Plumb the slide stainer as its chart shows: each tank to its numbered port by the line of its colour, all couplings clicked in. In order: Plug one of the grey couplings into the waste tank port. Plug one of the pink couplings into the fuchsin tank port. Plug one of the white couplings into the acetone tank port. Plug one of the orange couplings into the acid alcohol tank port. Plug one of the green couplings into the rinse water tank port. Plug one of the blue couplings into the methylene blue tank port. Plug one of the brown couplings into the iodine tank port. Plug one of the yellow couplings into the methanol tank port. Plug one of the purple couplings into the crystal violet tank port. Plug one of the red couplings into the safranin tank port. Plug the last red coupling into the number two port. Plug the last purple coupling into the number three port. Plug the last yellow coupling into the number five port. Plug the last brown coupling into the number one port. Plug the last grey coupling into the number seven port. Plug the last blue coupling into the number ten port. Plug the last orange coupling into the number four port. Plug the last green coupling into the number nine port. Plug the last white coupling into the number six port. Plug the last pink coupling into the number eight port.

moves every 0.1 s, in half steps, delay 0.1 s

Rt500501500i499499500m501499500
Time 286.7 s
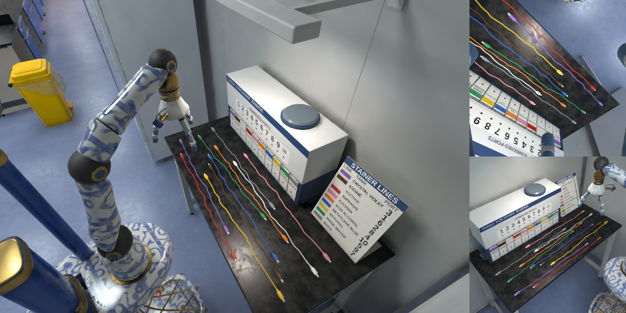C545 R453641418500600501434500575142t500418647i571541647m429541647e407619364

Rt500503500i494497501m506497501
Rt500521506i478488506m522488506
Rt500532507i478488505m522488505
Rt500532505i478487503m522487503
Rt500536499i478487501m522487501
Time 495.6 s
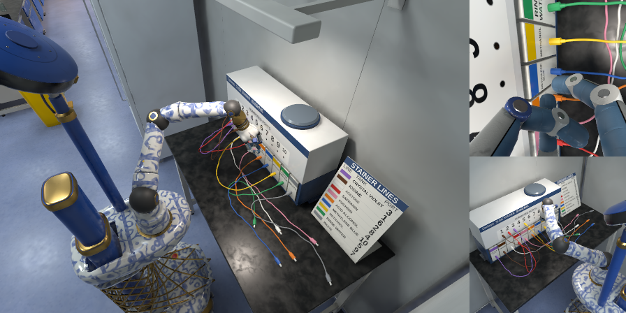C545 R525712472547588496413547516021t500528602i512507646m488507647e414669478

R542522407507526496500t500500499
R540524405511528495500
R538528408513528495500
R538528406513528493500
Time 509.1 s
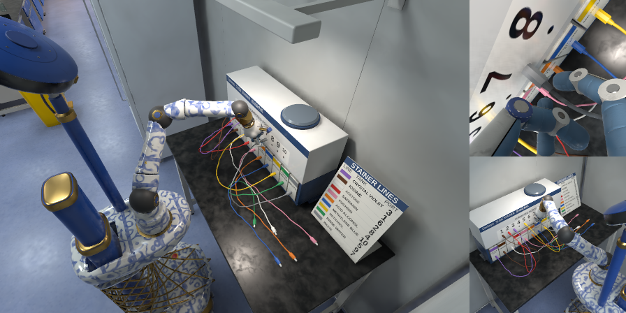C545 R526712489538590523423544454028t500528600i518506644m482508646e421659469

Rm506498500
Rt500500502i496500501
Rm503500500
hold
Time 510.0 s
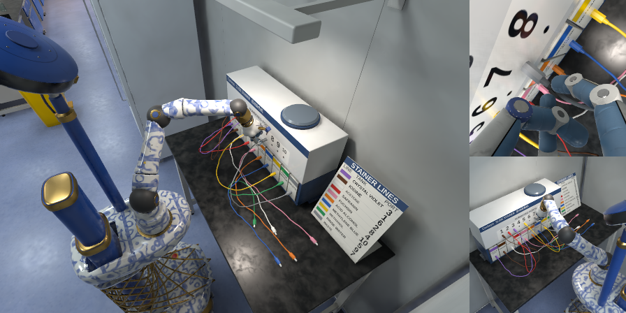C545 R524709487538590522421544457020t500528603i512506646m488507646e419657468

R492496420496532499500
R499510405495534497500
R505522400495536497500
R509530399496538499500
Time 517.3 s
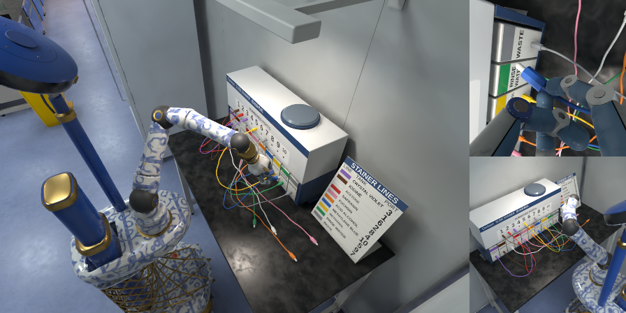C545 R533714437548587510415549481014t500528600i508503644m491502645e427652460

R506474563502466500500
R510482557502468500500
R517494549500474500500
R522504540500480500500
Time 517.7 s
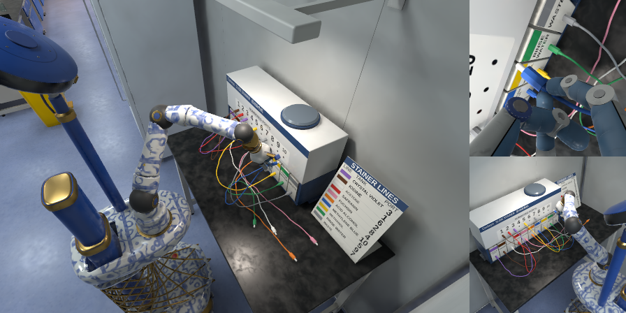C545 R534710448544587520420548464014t500528600i508503644m491502645e427650457

R524510529502484500500
R521512517502490500500
R510506508
R503502503
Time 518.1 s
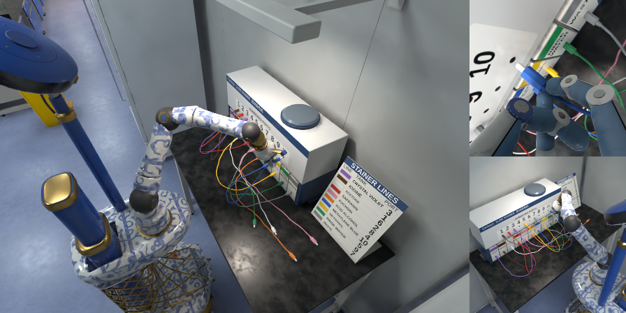C545 R539712454542588524424548456014t500528600i508503644m491502645e433652457

Re501504504
R500500500500498500500
hold
R500498498
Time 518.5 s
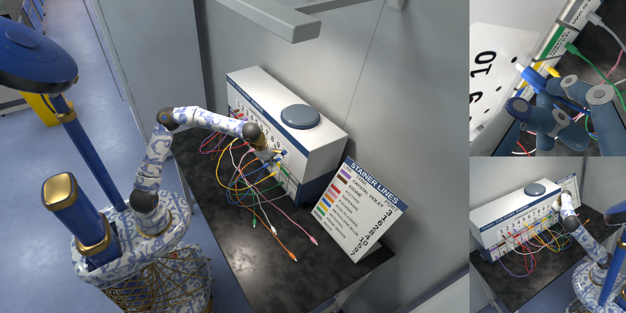C545 R539712455542588525425548455014t500528600i508503644m491502645e433652457

hold
hold
R502500500
R504498499499500502500
R504498501497500505500
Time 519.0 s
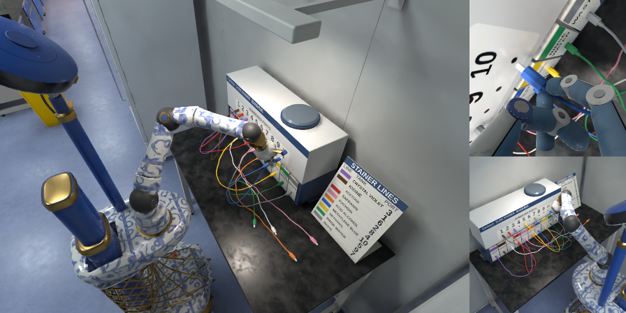C545 R539712454541588525425548455014t500528600i508503644m491502645e433652457

R504500501497500505500
R505500503499498504500
R505500503
R507498502
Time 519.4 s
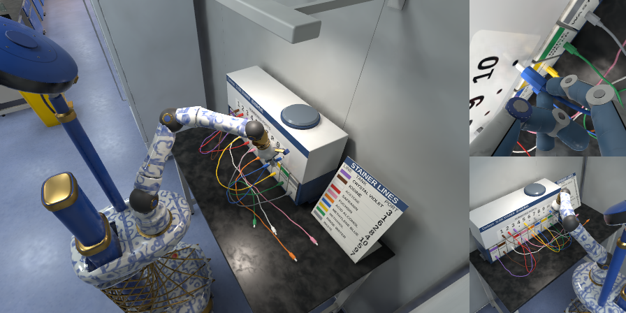C545 R540712455538589523423545454014t500528600i508503644m491502645e436654457

R507498504
R507498504
R509496504
R512494505
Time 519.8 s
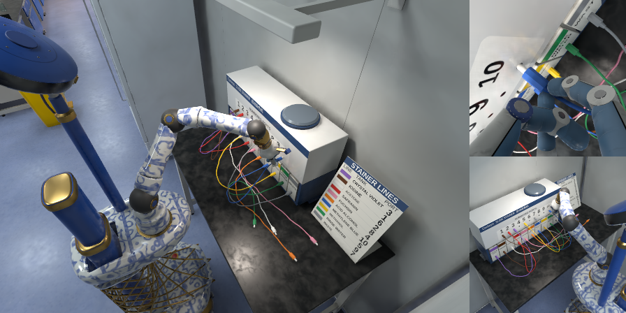C545 R542712455538589524423545454016t500528600i508505645m491504645e438655457

R514496507
R512498507500500500500
hold
hold
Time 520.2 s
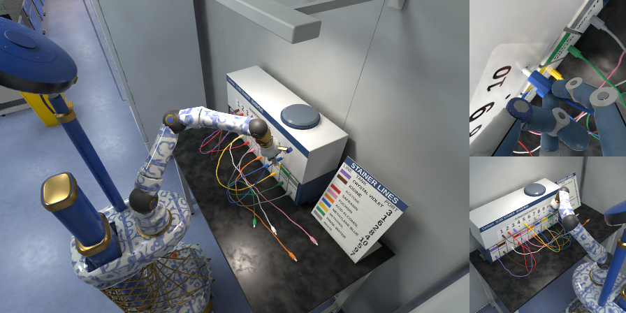C545 R543711456537590523423544454019t500528600i508510645m491509646e439655457

R500502502
R493502498
R488502495
R486500493
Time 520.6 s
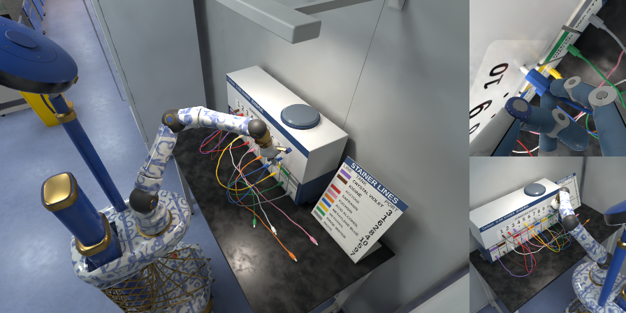C545 R541711455538590524423545454016t500528600i508505645m491504645e437654457

R485500491
R486498493
R491500496
hold
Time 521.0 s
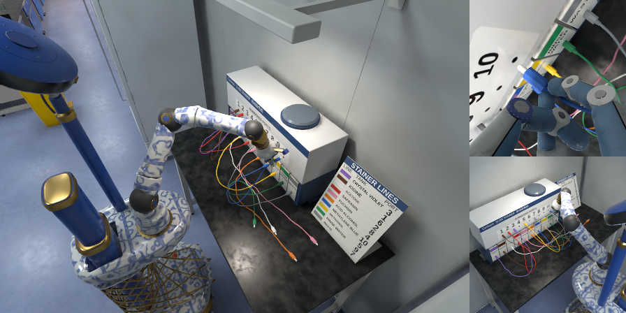C545 R539711454538589524423545454015t500528600i508504645m491504645e435653456

hold
hold
hold
hold
R500500502500502500500
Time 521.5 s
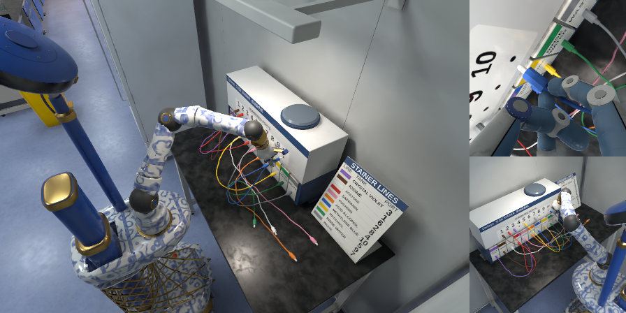C545 R538711454538590523423545454015t500528600i508504645m491504645e435652456

R503500503
R505500505500504500500
R507502504
R507502504500502500500
